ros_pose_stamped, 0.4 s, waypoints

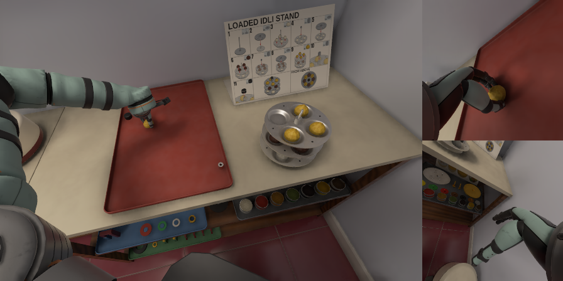R 303 -408 72, -7 7 -100, 100 -2 -7, 81, tips 13 -10 103, 18 89 104, 3 90 105. L 519 474 19, 0 0 -100, -43 -90 0, 32, tips 13 -17 104, 20 -61 105, 5 -62 105. Base. Head 22 41. Camera 178 31 507, 54 28 -79, 36 -93 -8
right_pose: {position: {x: 0.3035, y: -0.4084, z: 0.0722}, orientation: {x: -0.713, y: -0.699, z: 0.001, w: 0.047}}
right_gripper: {position: 0.0806}
right_thumb: {thumb_x: 0.0126, thumb_y: -0.0103, thumb_z: 0.1033}
right_index: {index_x: 0.0178, index_y: 0.0890, index_z: 0.1043}
right_middle: {middle_x: 0.0034, middle_y: 0.0896, middle_z: 0.1053}
left_pose: {position: {x: 0.5188, y: 0.4738, z: 0.0186}, orientation: {x: -0.975, y: 0.220, z: 0.001, w: 0.001}}
left_gripper: {position: 0.0318}
left_thumb: {thumb_x: 0.0128, thumb_y: -0.0175, thumb_z: 0.1041}
left_index: {index_x: 0.0203, index_y: -0.0614, index_z: 0.1049}
left_middle: {middle_x: 0.0053, middle_y: -0.0622, middle_z: 0.1051}
base: {forward: 0.0000, left: 0.0000, turn_left: 0.000}
head: {pan: 0.381, tilt: 0.720}

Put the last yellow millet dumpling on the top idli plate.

right_pose: {position: {x: 0.3035, y: -0.4082, z: 0.0724}, orientation: {x: -0.713, y: -0.699, z: 0.001, w: 0.047}}
left_pose: {position: {x: 0.5189, y: 0.4727, z: 0.0346}, orientation: {x: -0.975, y: 0.220, z: 0.001, w: 0.001}}
left_gripper: {position: 0.0154}
left_thumb: {thumb_x: 0.0135, thumb_y: -0.0237, thumb_z: 0.1028}
left_index: {index_x: 0.0191, index_y: -0.0568, index_z: 0.1049}
left_middle: {middle_x: 0.0053, middle_y: -0.0585, middle_z: 0.1044}
base: {forward: 0.0000, left: -0.0001, turn_left: 0.000}
